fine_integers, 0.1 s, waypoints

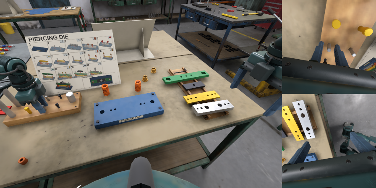R 388 -331 214, -1 0 -100, -97 -26 1, 110. L 488 436 52, -1 0 -100, 97 26 -1, 30. Base. Head 0 43. Camera 112 0 484, 73 0 -68, 0 -100 0
38780,-33058,21442,24875,-19083,-23,11000,48774,43572,5194,-19046,-24875,52,3047,0,0,0,-7,7517

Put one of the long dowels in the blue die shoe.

38859,-33067,21416,24875,-19081,-24,11000,48769,43590,5259,-19054,-24805,-10,180,12,36,-3,60,7512
